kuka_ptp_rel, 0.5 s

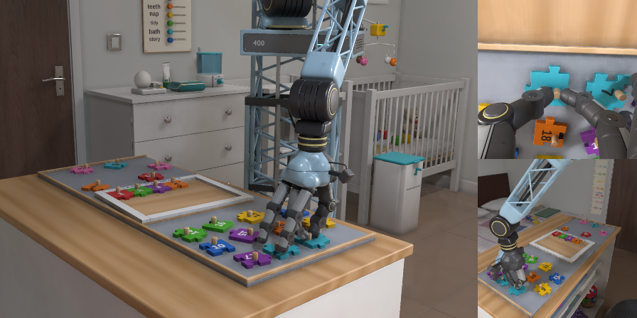R joints -35 74 -29 76 45 41 22, 800 238 41, 0 0 -100, 84 -54 0, 7, tips 0 -17 175, 30 103 173, 0 13 177, -30 103 172. Torso joints 765. Base. Camera 1973 451 480, -93 -29 -24, -30 95 1

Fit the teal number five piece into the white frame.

PTP_REL {A1 -1.06, A2 -2.79, A3 -1.71, A4 3.19, A5 1.14, A6 0.94, A7 0.20}
GRIP(0.0)
SET_index({index_x 0.0, index_y -2.5, index_z 1.1})
SET_ring({ring_x 0.0, ring_y -0.6, ring_z 0.1})
